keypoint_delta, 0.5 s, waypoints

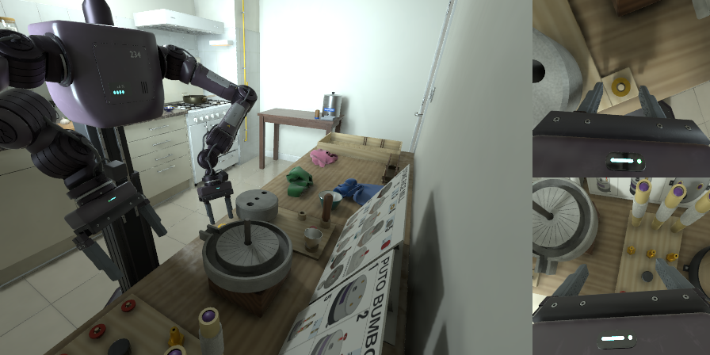R -236 319 362, 48 87 -13, -26 0 -97, 110. L -151 483 710, 21 92 -33, -83 0 -55, 58. Base. Camera 537, 0 42 91, 100 -1 0

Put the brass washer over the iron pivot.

R500500500 L505523492498499501499499500 B500500500
